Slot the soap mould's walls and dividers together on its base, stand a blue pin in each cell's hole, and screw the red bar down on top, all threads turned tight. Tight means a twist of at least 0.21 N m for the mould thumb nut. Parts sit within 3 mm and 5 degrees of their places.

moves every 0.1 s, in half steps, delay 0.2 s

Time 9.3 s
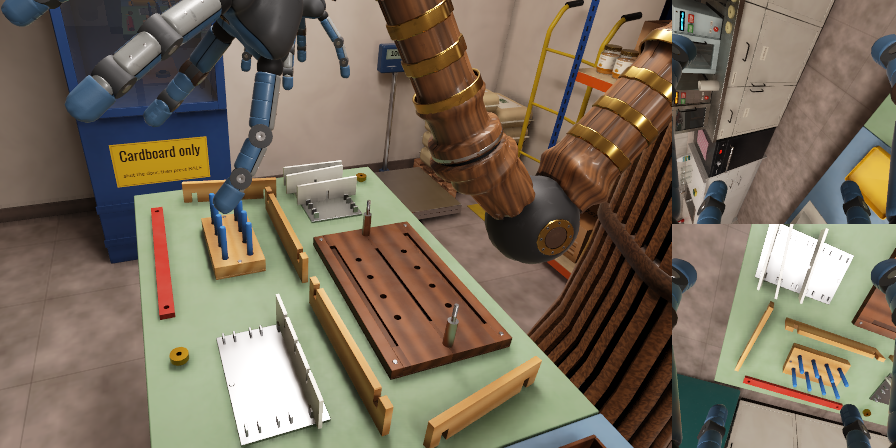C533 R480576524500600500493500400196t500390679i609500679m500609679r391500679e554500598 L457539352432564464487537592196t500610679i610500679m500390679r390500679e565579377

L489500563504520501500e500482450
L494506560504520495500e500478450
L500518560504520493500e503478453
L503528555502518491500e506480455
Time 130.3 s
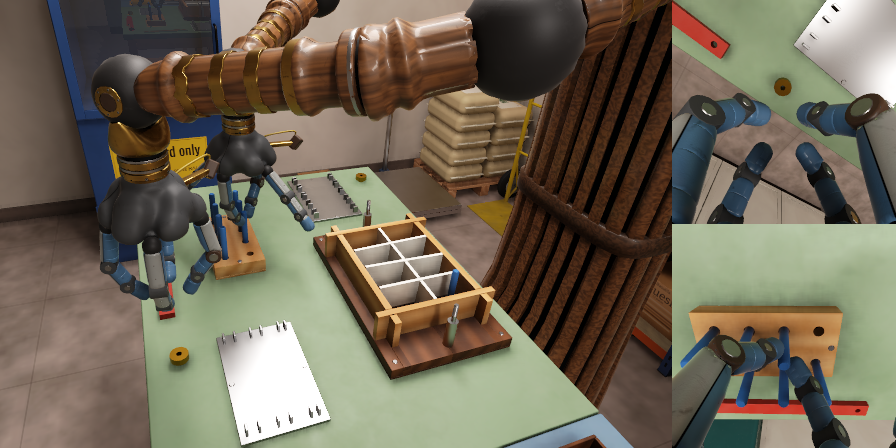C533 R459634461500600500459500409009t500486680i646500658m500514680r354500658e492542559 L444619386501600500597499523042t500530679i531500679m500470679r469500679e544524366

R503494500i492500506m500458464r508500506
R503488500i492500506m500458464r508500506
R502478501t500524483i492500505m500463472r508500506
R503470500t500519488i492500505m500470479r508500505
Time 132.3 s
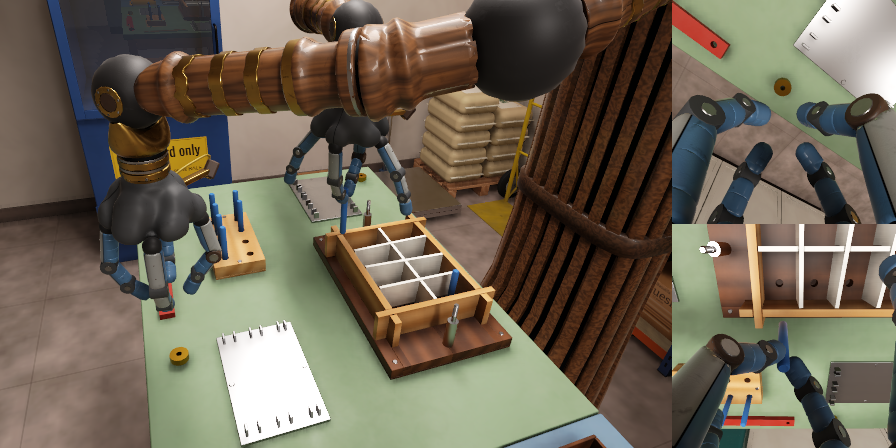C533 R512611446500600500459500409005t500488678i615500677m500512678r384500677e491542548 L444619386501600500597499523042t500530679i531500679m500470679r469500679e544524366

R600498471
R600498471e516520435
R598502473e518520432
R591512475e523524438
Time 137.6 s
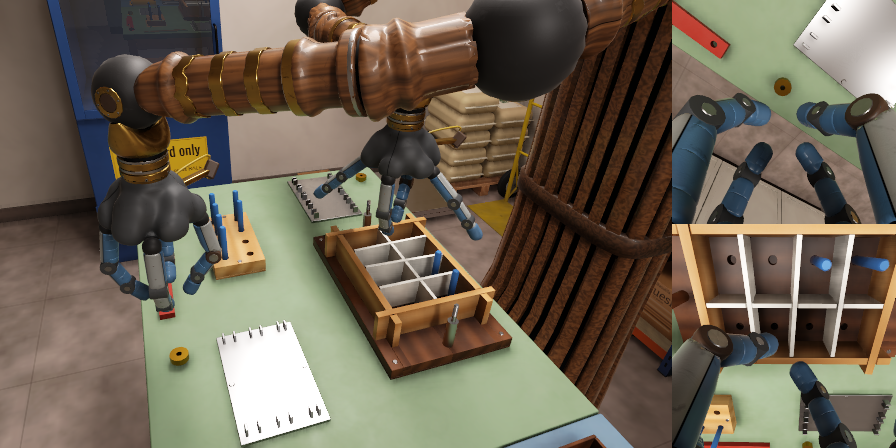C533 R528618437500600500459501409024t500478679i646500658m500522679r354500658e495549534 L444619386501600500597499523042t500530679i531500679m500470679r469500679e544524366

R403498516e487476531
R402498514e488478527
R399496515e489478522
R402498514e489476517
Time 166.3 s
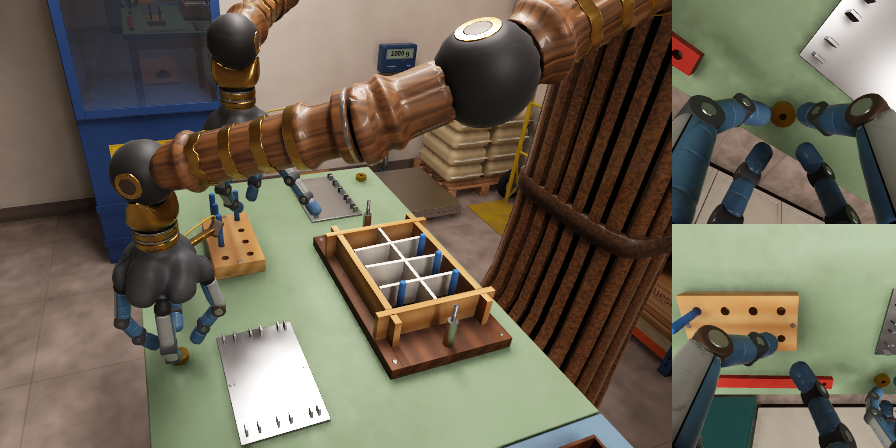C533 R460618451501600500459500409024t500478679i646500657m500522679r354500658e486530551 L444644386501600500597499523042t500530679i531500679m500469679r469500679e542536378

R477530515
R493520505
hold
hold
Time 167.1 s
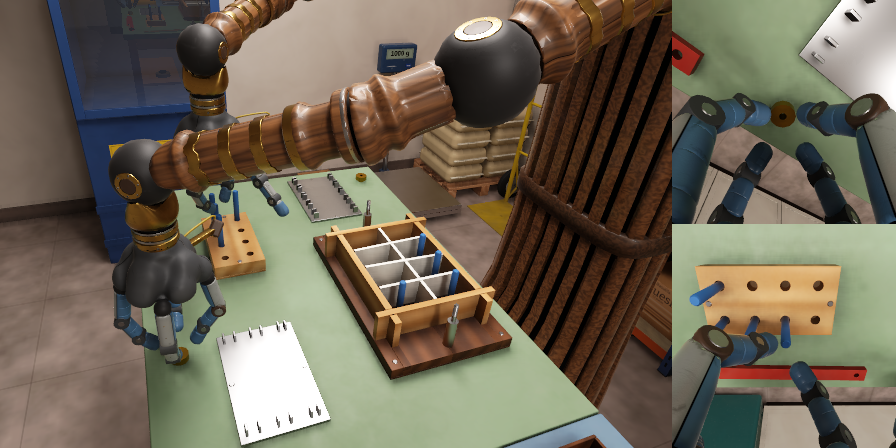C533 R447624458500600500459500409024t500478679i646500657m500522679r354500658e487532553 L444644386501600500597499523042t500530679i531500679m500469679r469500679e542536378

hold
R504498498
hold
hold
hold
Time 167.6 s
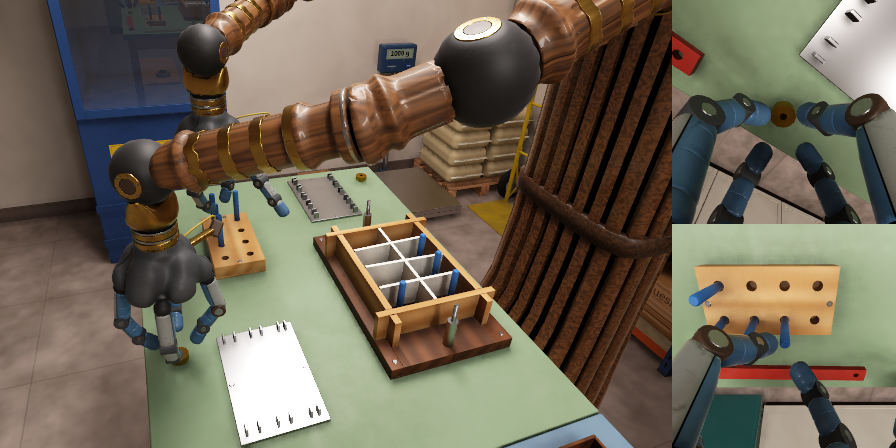C533 R447624457500600500459500409024t500478679i646500657m500522679r354500658e487532552 L444644386501600500597499523042t500530679i531500679m500469679r469500679e542536378

R501512498
R501526498
R503532500e503512481
R503530500
R503524500
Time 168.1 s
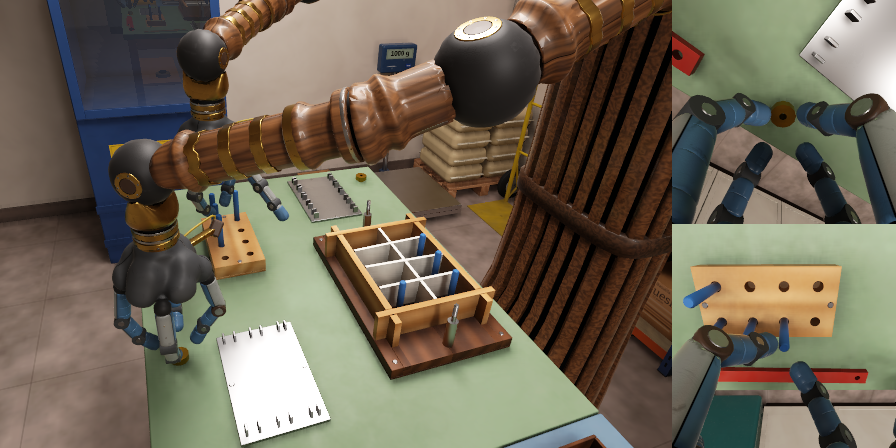C533 R447627457500600500459500409024t500478679i646500657m500522679r354500658e487534551 L444644386501600500597499523042t500530679i531500679m500469679r469500679e542536378

R506518500t500503500m500497500
R503510500t500505500m500495500
R503506500t500505500m500494500
Rt500505500m500494500
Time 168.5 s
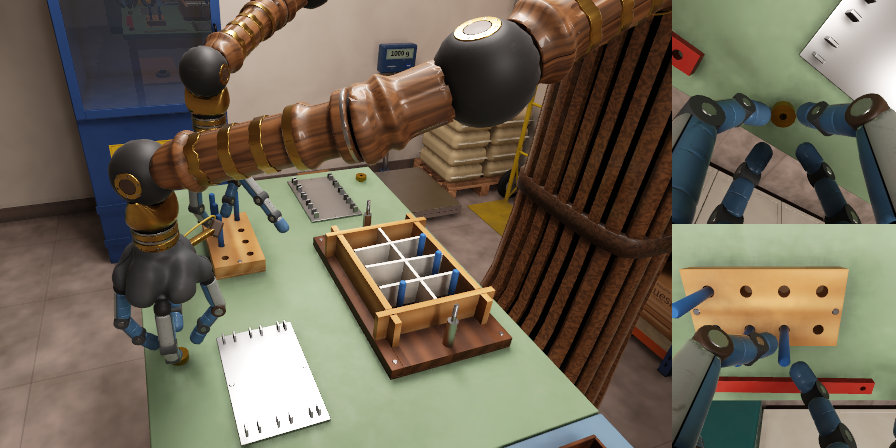C533 R447633457500600500459500409024t500479679i646500657m500522679r354500658e488536550 L444644386501600500597499523042t500530679i531500679m500469679r469500679e542536378

Rt500505500m500494500
Rt500505500m500494500
Rm500496499
Rt500512492i497500503m500482488r503500502
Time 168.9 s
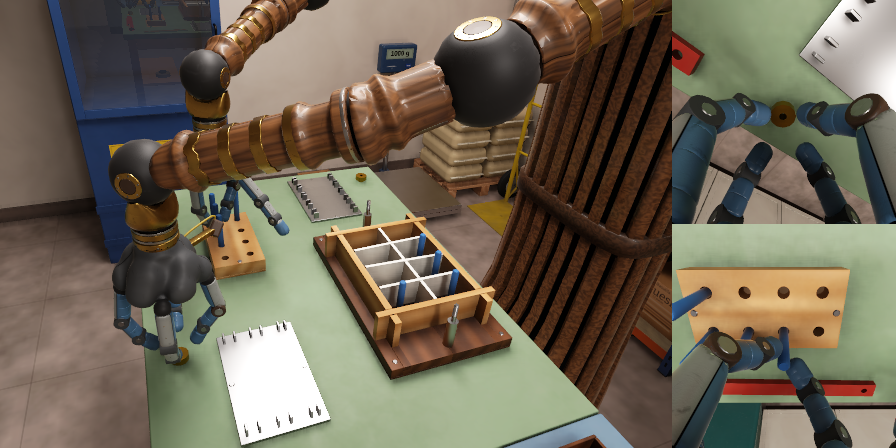C533 R447634457500600500459500409011t500485679i646500657m500515680r354500658e488536550 L444644386501600500597499523042t500530679i531500679m500469679r469500679e542536378

Rt500523484i493500506m500466474r506500505
Rt500531475i493500506m500456461r508500506
R503492500t500530477i492500506m500457463r508500506
R503486500i492500506r508500506
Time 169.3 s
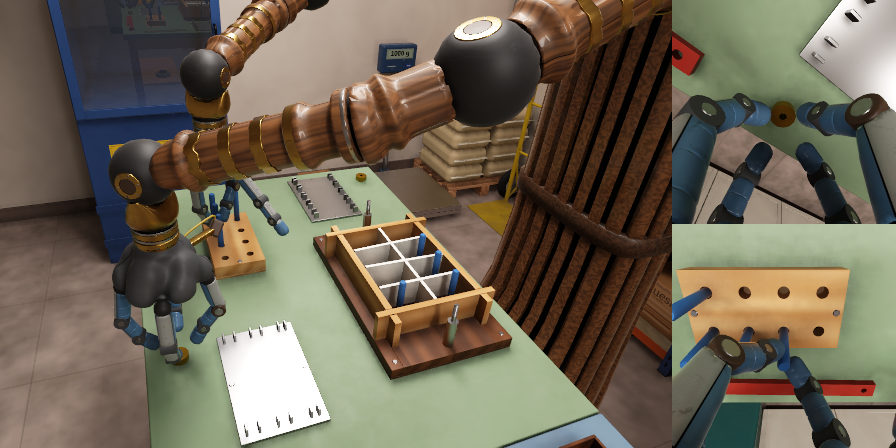C533 R447634457500600500459500409006t500487679i644500660m500513679r357500660e488536550 L444644386501600500597499523042t500530679i531500679m500469679r469500679e542536378

R502480501t500524483i492500506m500463471r508500505
R502472501t500519488i492500505m500469479r508500505
R503454500t500514492i492500505m500477486r508500505
R508438499t500513492i492500505m500478486r508500505e487470503
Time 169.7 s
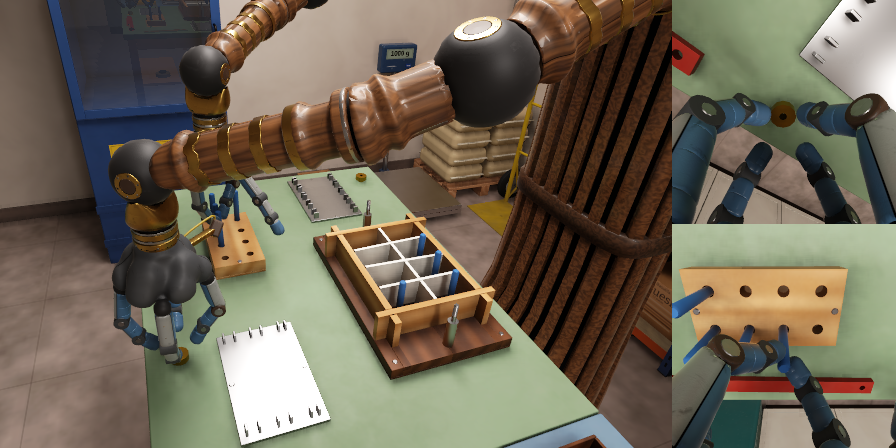C533 R447632457500600500459500409005t500488678i634500667m500513679r367500667e488536551 L444644386501600500597499523042t500530679i531500679m500469679r469500679e542536378

R531430500t500515491i492500505m500476484r508500505e488466511
R560430503t500516490i492500504r509500504
R586444504t500519488i495500502m500471480r508500504
R603466505t500522485i497500501m500467476r506500503e503500521
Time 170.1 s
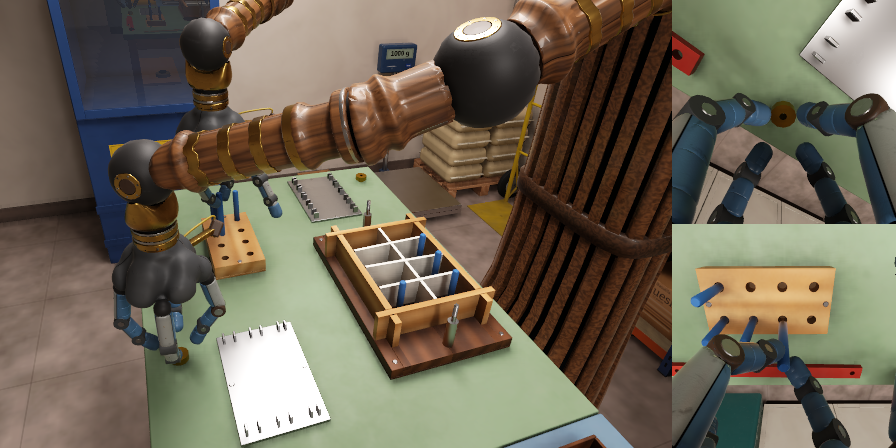C533 R450620457500600500459500409006t500487678i625500673m500513679r376500673e486530554 L444644386501600500597499523042t500530679i531500679m500469679r469500679e542536378

R610484506t500525483i496500501m500464472e506508515
R611494504t500527480m500460467e508516509
R612498503t500530478i497500501m500457463e509520505
R612498503e507518501
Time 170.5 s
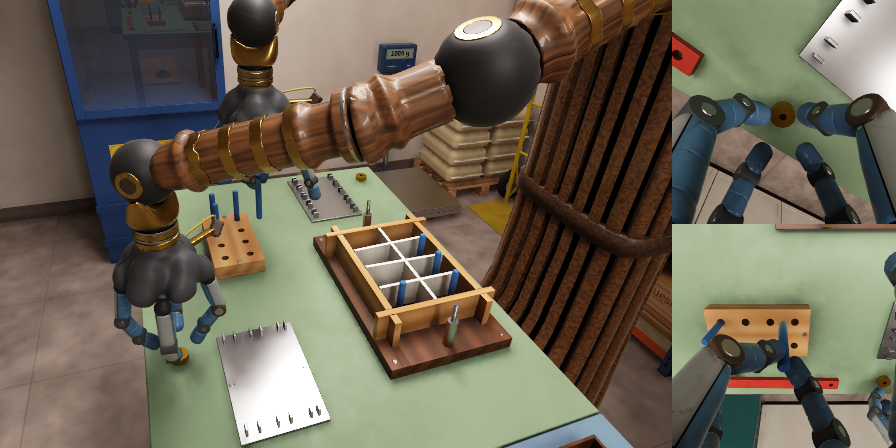C533 R471611458499600500459499409005t500488678i618500676m500513679r384500677e487529561 L444644386501600500597499523042t500530679i531500679m500469679r469500679e542536378

R614498504t500529478
R613498506
R612498503
R612498503e507522480
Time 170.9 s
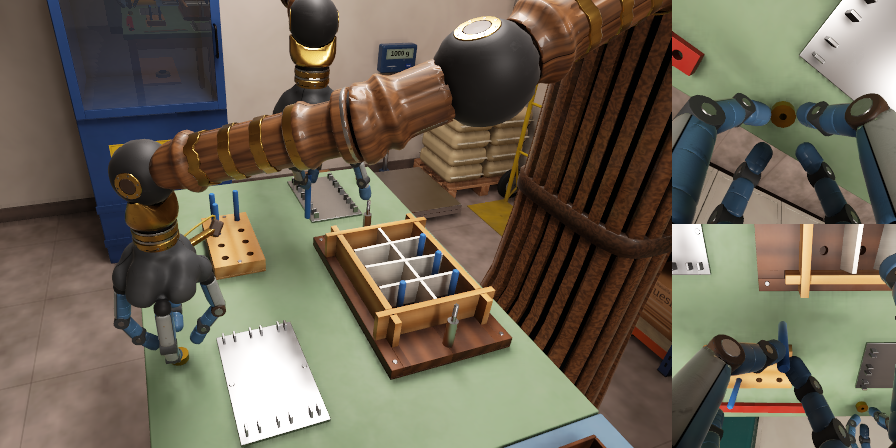C533 R495611459499600500459499409005t500488678i615500677m500512678r385500677e489533563 L444644386501600500597499523042t500530679i531500679m500469679r469500679e542536379

R611498504e505520475 L504498501
R611498504e506526471
R614500504
R605508505
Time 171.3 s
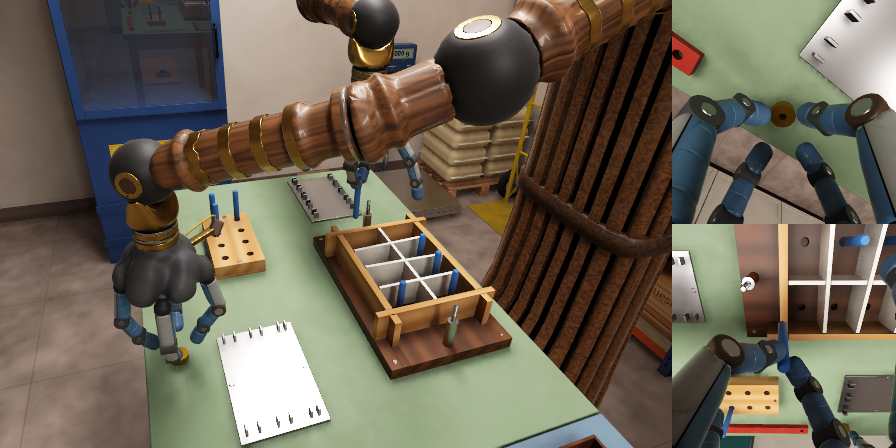C533 R519610460499600500459499409005t500488678i615500677m500512679r385500677e491538560 L444644386501600500597499523042t500530679i531500679m500469679r469500679e542536379

R578532503
R547552503
R522552502t500527481m500459466
R509538502t500527480m500458465e506508502
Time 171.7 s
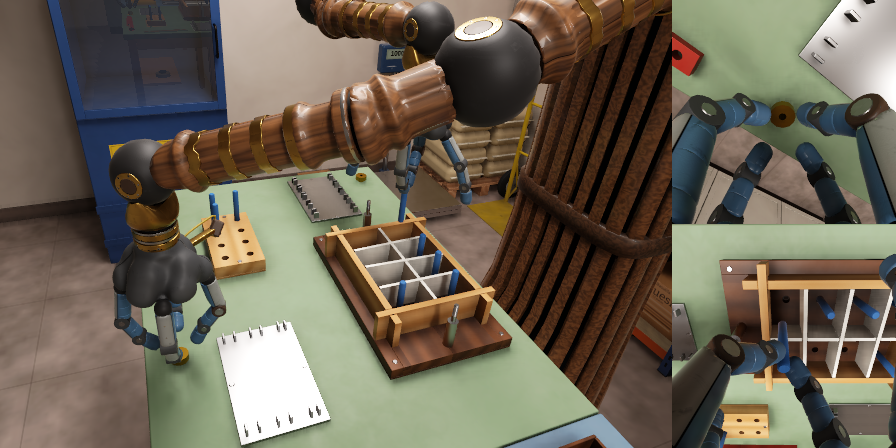C533 R540613461499600500459499409005t500488678i615500677m500512679r385500677e494546553 L444644386501600500597499523042t500530679i531500679m500469679r469500679e542536379

R502518501t500529479m500457463
hold
Rt500527481i499500501m500459466
Rt500522485i496500502m500466474r503500501
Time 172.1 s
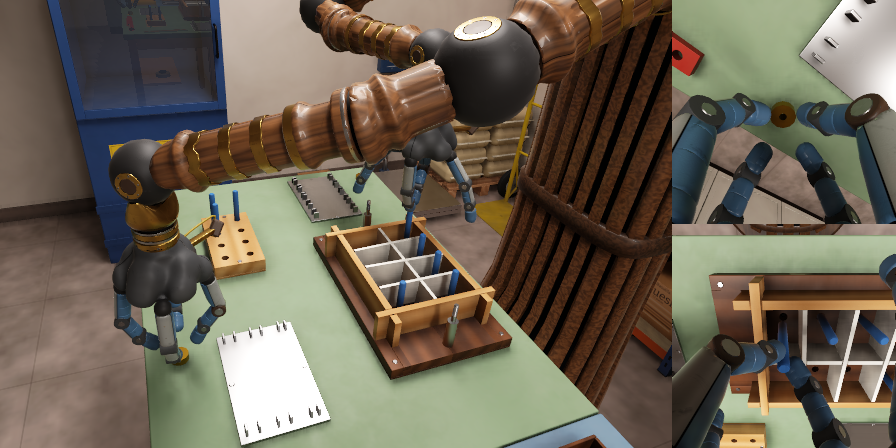C533 R543622461500600500459500409005t500488678i615500677m500512679r385500677e496550553 L444644386501600500597499523042t500530679i531500679m500469679r469500679e542536379

R503502500t500516490i494500503m500473482r506500502
R501514498t500513493i496500501m500478486r504500501
R501526496t500513492i501500500r500501500
R501528498i503500499r497500499
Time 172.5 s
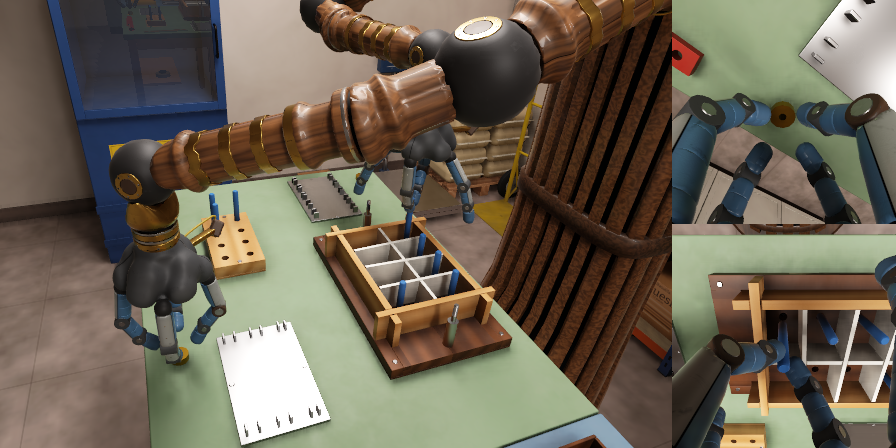C533 R543623461500600500459500409005t500488678i612500679m500513679r388500678e496550553 L444644386501600500597499523042t500530679i531500679m500469679r469500679e542536379

R503524500
R503518500i502500499r497500499
R503514500
R502512501500500500500
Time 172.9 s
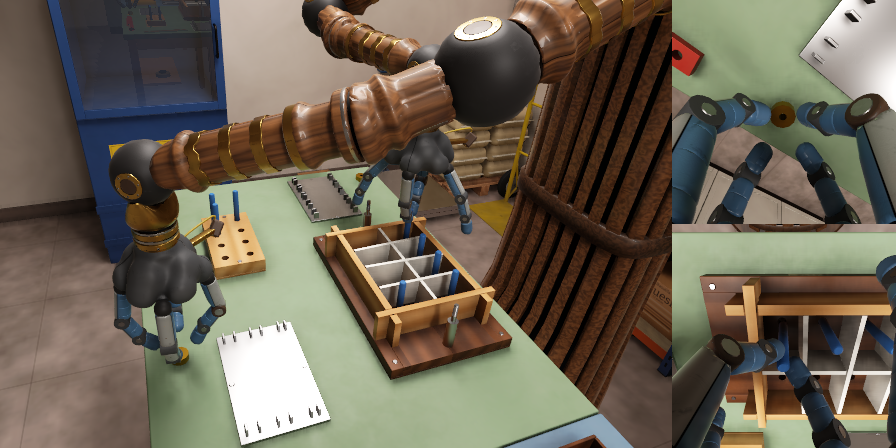C533 R543628460500600500459500409006t500487679i614500678m500513679r387500678e497552553 L444644386501600500597499523042t500530679i531500679m500469679r469500679e542536379

R502510501
R502508501t500516490m500476484
Rt500519488m500472480
Rt500522486m500468477
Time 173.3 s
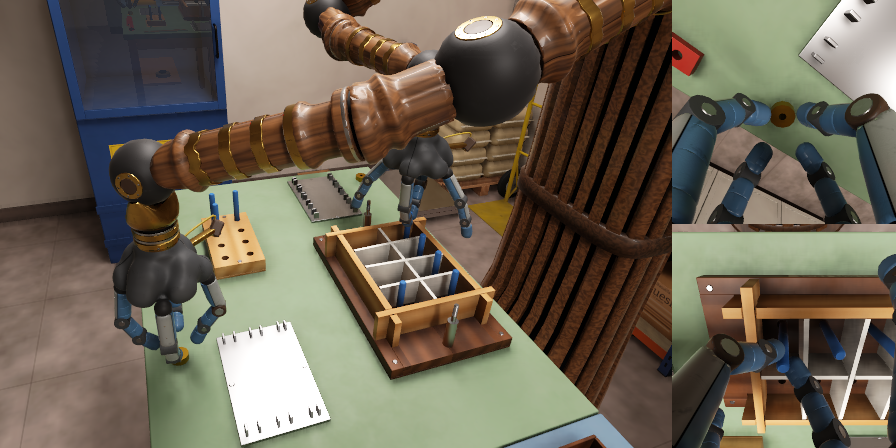C533 R543630460500600500459500409006t500487678i615500677m500512678r385500677e498552554 L444644386501600500597499523042t500530679i531500679m500469679r469500679e542536379

Rt500525483m500464473
R502504501t500529479i501500500m500459466
R503494500t500530478m500458464
R503486500
R500484500t500528480i499500500m500460467
R498488499t500522485i497500501m500467475r503500501
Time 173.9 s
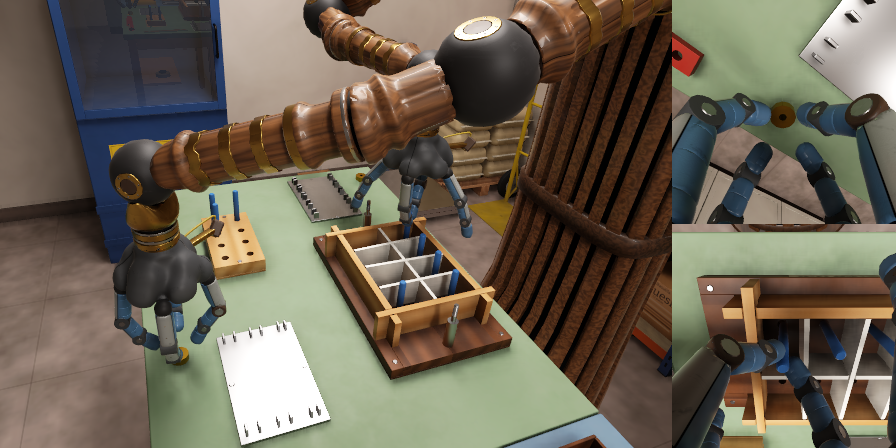C533 R543630461500600500459500409005t500488678i616500677m500512678r385500677e498553554 L444644386501600500597499523042t500530679i531500679m500469679r469500679e542536379

R498496499t500517490i495500502m500474483r506500502
R501504498t500514492m500479487r504500501
R503510500i499500500r499500500
R503512503i502500499
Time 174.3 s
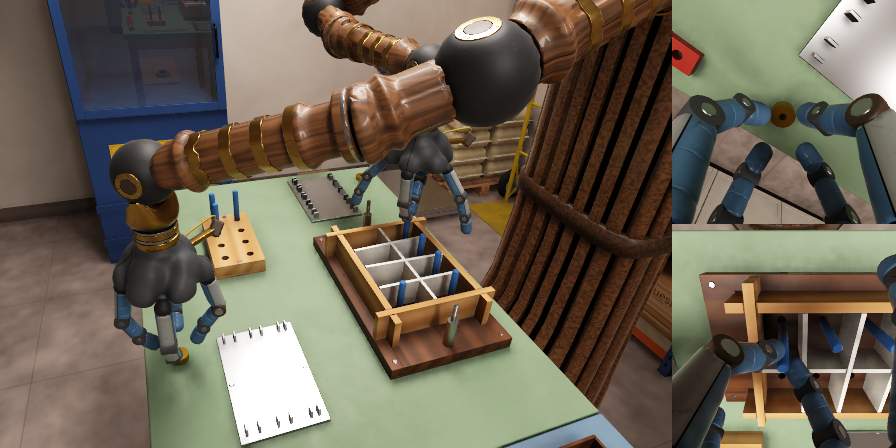C533 R542628460500600500459500409005t500487678i614500678m500512678r388500678e497552553 L444644386501600500597499523042t500530679i531500679m500469679r469500679e542536379

R502512501
R503510500i503500499r498500499
R502508501t500516490m500477485
Rt500519488m500472481
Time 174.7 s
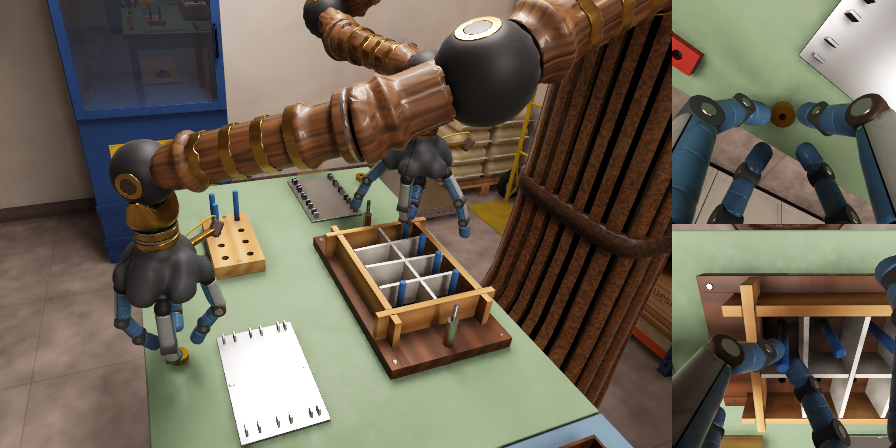C533 R542630460500600500459500409006t500487679i613500678m500512678r386500678e498553554 L444644386501600500597499523042t500530679i531500679m500469679r469500679e542536379

Rt500522485m500468477
Rt500525483m500465473
R502504501t500529479m500459466r499500500
R502494501t500530478m500458464
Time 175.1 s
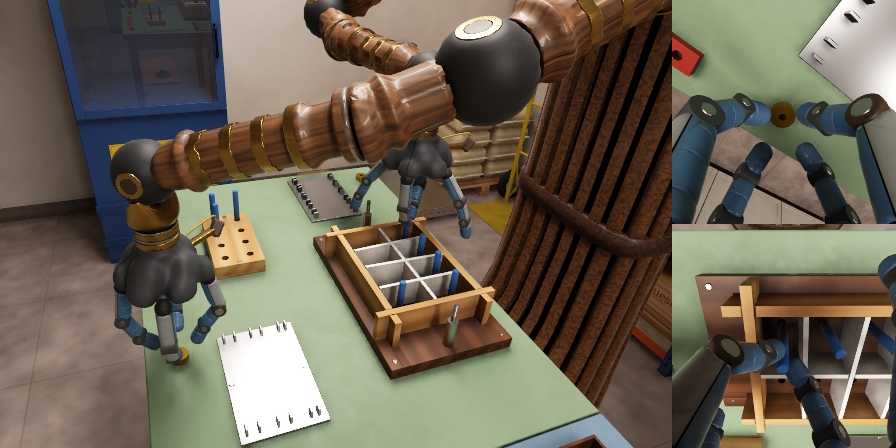C533 R542630460500600500459500409005t500488678i615500678m500512678r385500677e498553554 L444644386501600500597499523042t500530679i531500679m500469679r469500679e542536379

R502486501
R506484502t500528480m500460468r501500500
R509488502t500522485i497500501m500467476r503500501
R507496501t500517490i495500502m500474483r505500502
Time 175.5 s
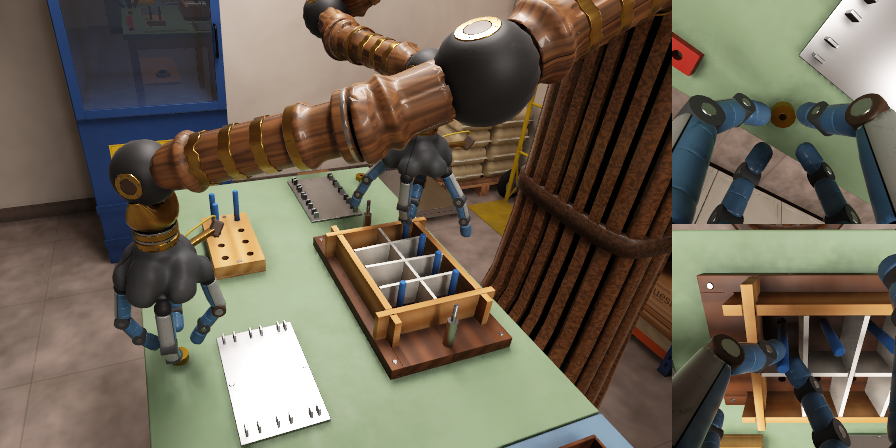C533 R542629460500600500459500409005t500488678i615500678m500512678r384500677e498552554 L444644386501600500597499523042t500530679i531500679m500469679r469500679e542536379

R504504501t500514492i496500501m500479487
R502510501i500500499r501500500
R502512501i503500499r498500499e498496499
R502512501
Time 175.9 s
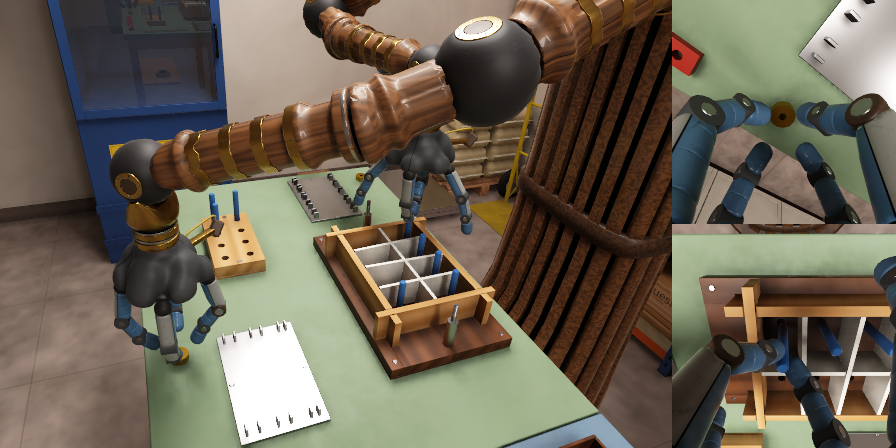C533 R543628460500600500459500409006t500487679i611500679m500512678r388500679e498553553 L444644386501600500597499523042t500530679i531500679m500469679r469500679e542536379

R503510500
Rt500516490i501500499m500477485r498500499
Rt500519487m500472481
R502506501t500522485i501500499m500468477r498500499
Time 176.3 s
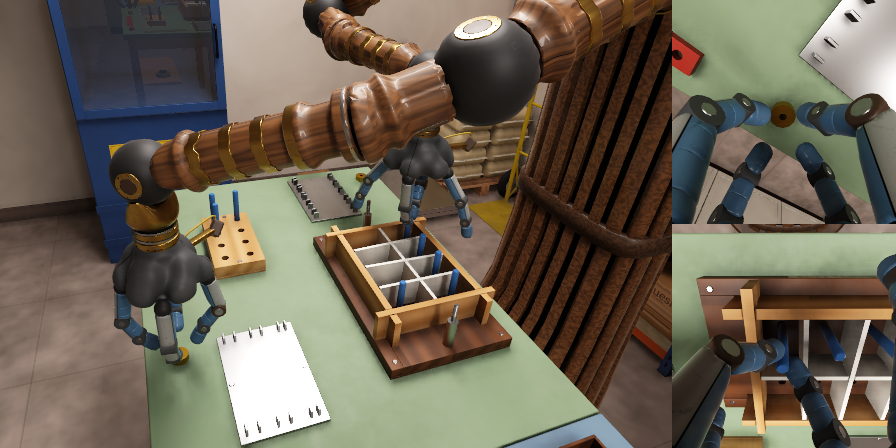C533 R543630460500600500459500409006t500487679i614500678m500512678r387500678e498552553 L444644386501600500597499523042t500530679i531500679m500469679r469500679e542536379

Rt500525483m500465473
R502504501t500528479m500459466
R502494501t500530478m500458464
R502484501
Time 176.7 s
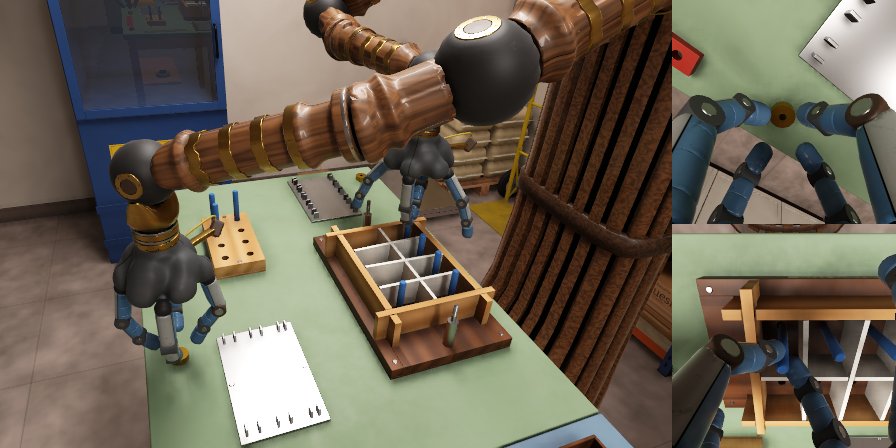C533 R543630460500600500459500409005t500488678i615500677m500512678r385500677e498552553 L444644386501600500597499523042t500530679i531500679m500469679r469500679e542536379

R497484497t500528480m500460468
R494490495t500522485i497500502m500467476r503500502
R497498497t500517489i494500503m500474483r506500503
R500502500t500514492i496500502m500479487r504500502
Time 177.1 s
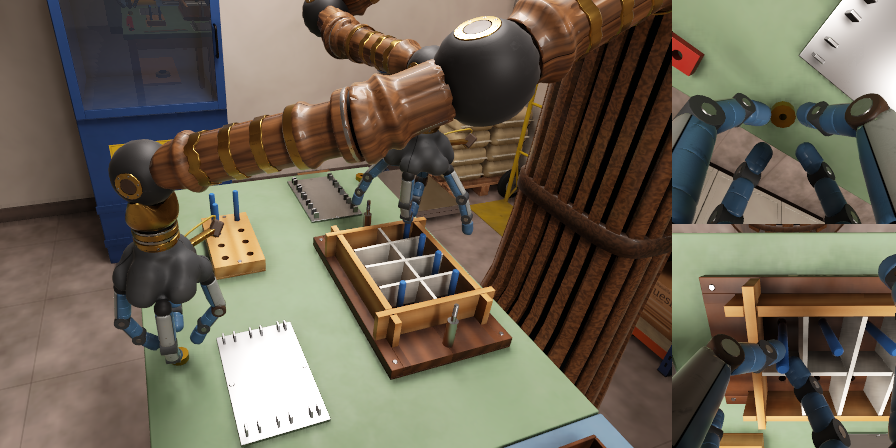C533 R542628460500600500459500409004t500488678i615500677m500512678r385500677e497552553 L444644386501600500597499523042t500530679i531500679m500469679r469500679e542536379

R502508501i500500499r501500500
R502512501i503500499r497500499
R503512500
R503510500i503500499r497500499
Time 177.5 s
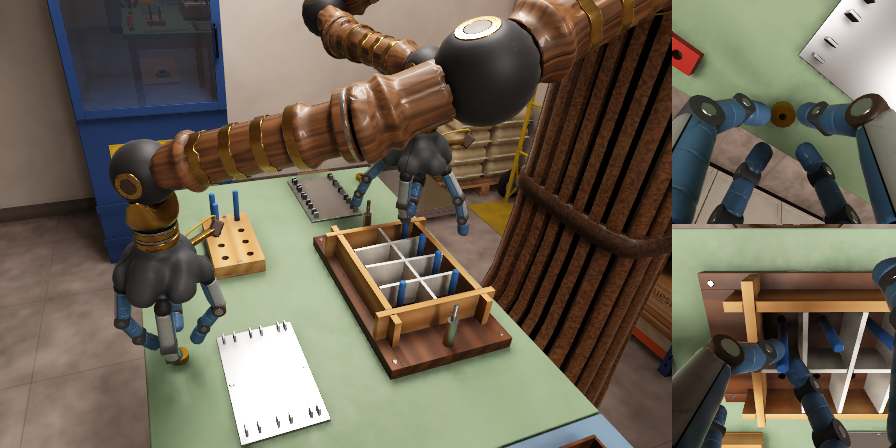C533 R542629460500600500459500409006t500487678i611500679m500512679r389500679e497552553 L444644386501600500597499523042t500530679i531500679m500469679r469500679e542536379

R502508501
Rt500518489m500475483r499500499
R502506501t500521486m500471479
Rt500524484i501500500m500467476
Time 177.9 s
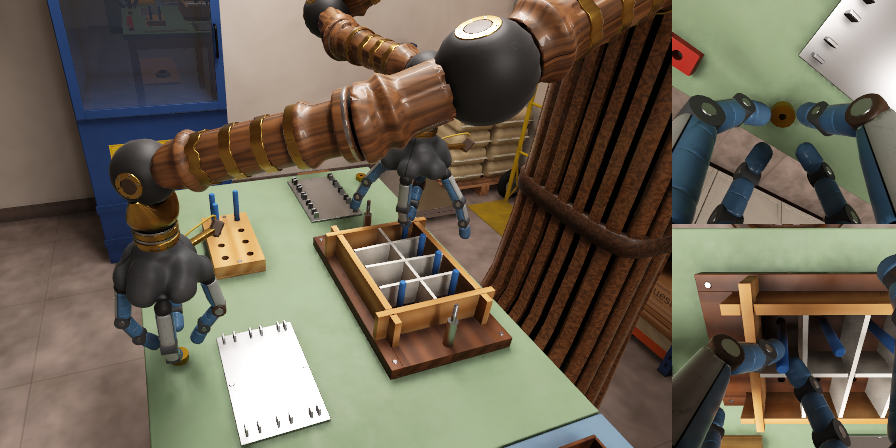C533 R542630460500600500459500409005t500487678i614500678m500512678r385500678e498552553 L444644386501600500597499523042t500530679i531500679m500469679r469500679e542536379

R502504501t500528480m500462469
R502494501t500530478m500458465
R502482501
R503474503t500528479i499500500m500461468
R506472502t500523484i497500501m500467476r503500501
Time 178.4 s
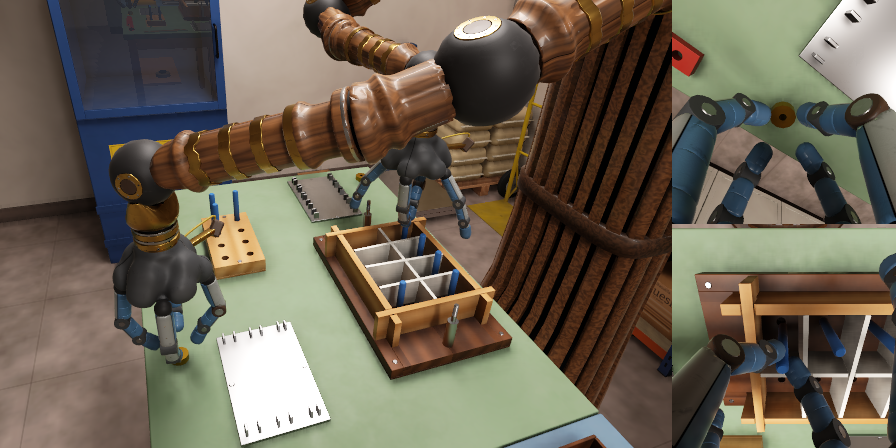C533 R542630460500600500459500409004t500488678i616500677m500512678r385500677e498552553 L444644386501600500597499523042t500530679i531500679m500469679r469500679e542536379

R506472502t500517489i495500502m500475483r506500502
R506474502t500514492i497500501m500480488r504500502
R504484501i499500500m500479487r500500501
Ri502500499r497500499
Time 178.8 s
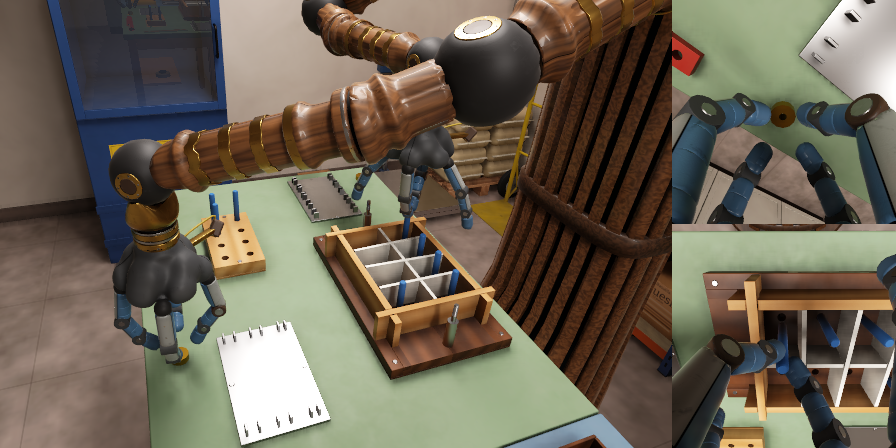C533 R542624460500600500459500409005t500488678i613500678m500512678r387500678e497551553 L444644386501600500597499523042t500530679i531500679m500469679r469500679e542536379

hold
hold
R503512503t500515491i502500499r498500499
R505524504e502502501
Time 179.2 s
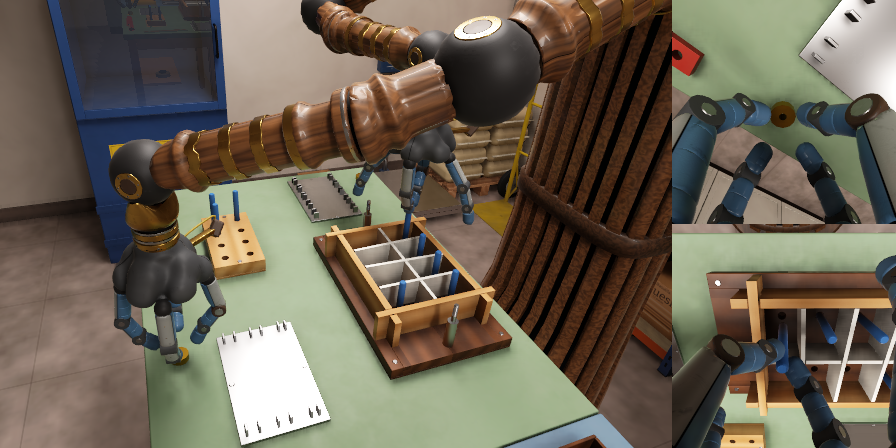C533 R542622460500600500459500409006t500487679i613500678m500512679r387500678e496550553 L444644386501600500597499523042t500530679i531500679m500469679r469500679e542536379

R503526503
R502524501
R502520501
R504514501
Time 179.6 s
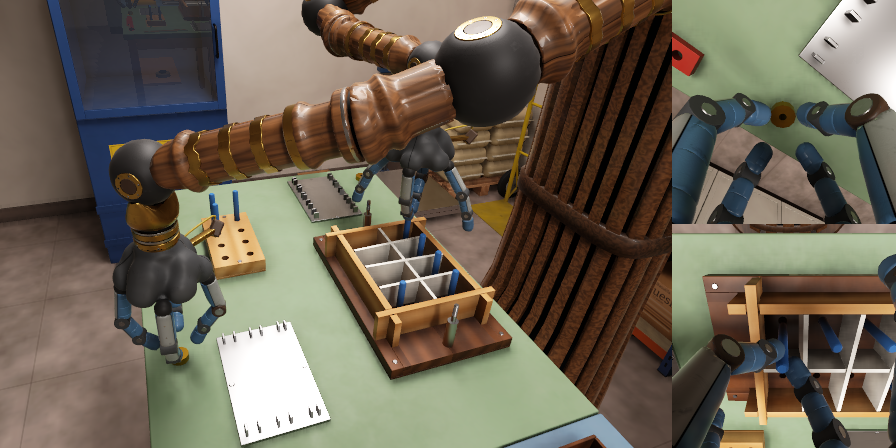C533 R543627461500600500459500409006t500487679i615500677m500512679r385500677e497551553 L444644386501600500597499523042t500530679i531500679m500469679r469500679e542536379

R504512501
R503510500
hold
R502502501
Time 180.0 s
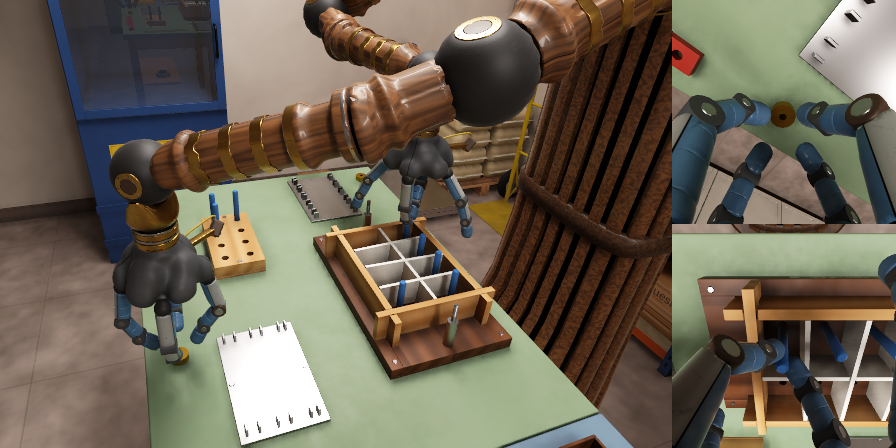C533 R543631461500600500459500409006t500487679i615500677m500512679r385500677e498553554 L444644386501600500597499523042t500530679i531500679m500469679r469500679e542536379

R502500501
hold
hold
R502506501
R502512501
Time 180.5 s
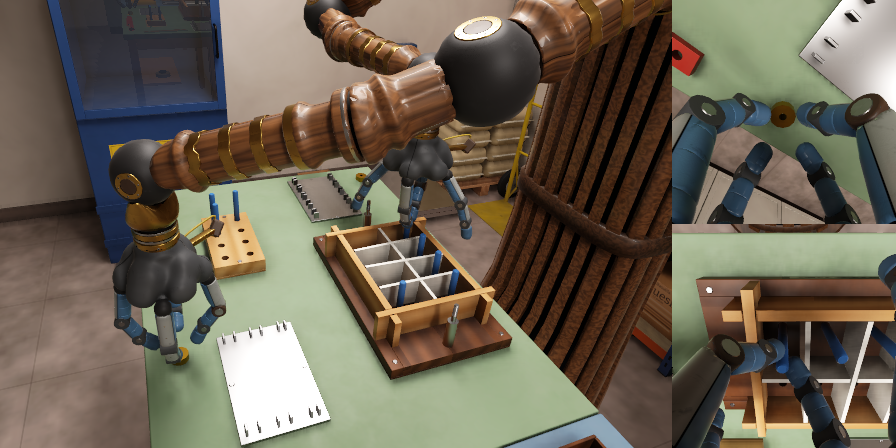C533 R543631461500600500459500409006t500487679i615500677m500512679r385500677e498553554 L444644386501600500597499523042t500530679i531500679m500469679r469500679e542536379

R502514501
R504512501t500511493m500484491
R504506501t500504498m500495497
Rt500499500m500501500
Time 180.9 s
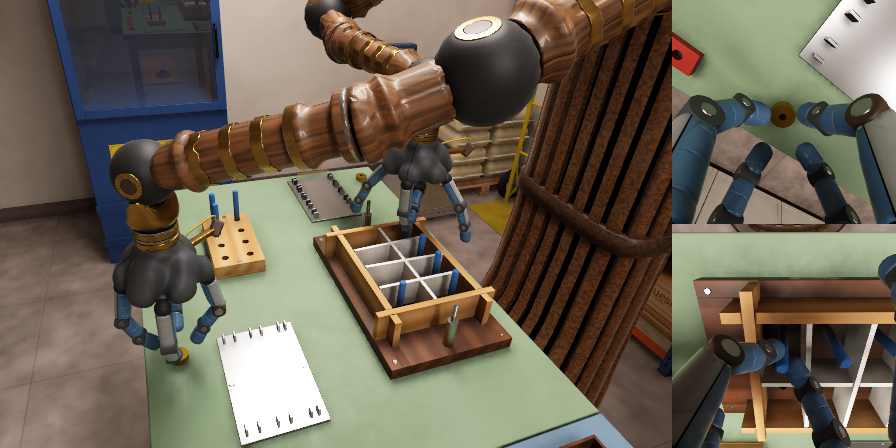C533 R543634461500600500459500409006t500487679i615500677m500512679r385500677e499554554 L444644386501600500597499523042t500530679i531500679m500469679r469500679e542536379

Rt500499500m500501500
R503496500t500498500m500501500
R502492501t500498499m500502499
R502486501t500494499i506500497m500506499r494500497
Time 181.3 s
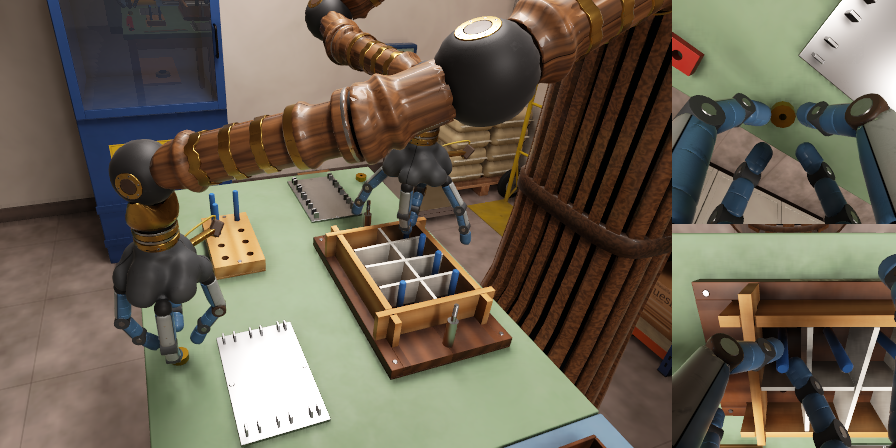C533 R543634461500600500459500409009t500485679i615500677m500514679r385500677e499554554 L444644386501600500597499523042t500530679i531500679m500469679r469500679e542536379

R502476501t500494500i518500491m500507500r483500491
R503466500i521500489r483500491
R503462500i516500490r483500490
R500462500i513500490r485500489
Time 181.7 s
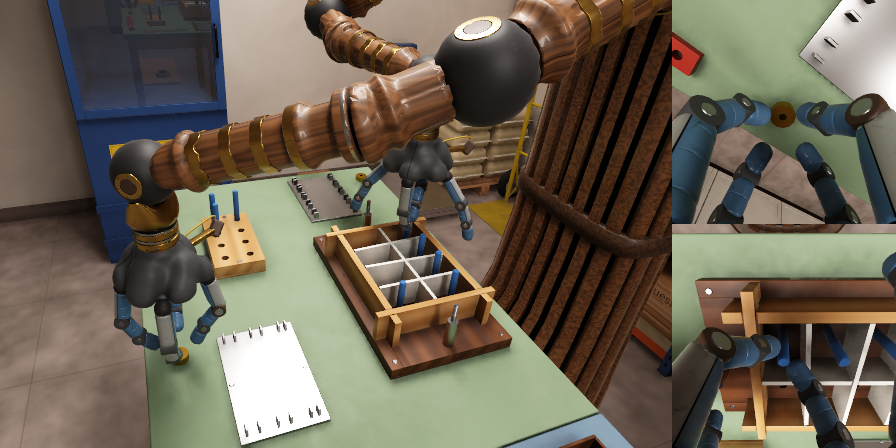C533 R543631461500600500459500409019t500480678i621500674m500519678r379500675e498553554 L444644386501600500597499523042t500530679i531500679m500469679r469500679e542536379

R489460504i505500496r487500490e486476501
R474458507i507500495
R444470513r495500496
R420484521i505500496
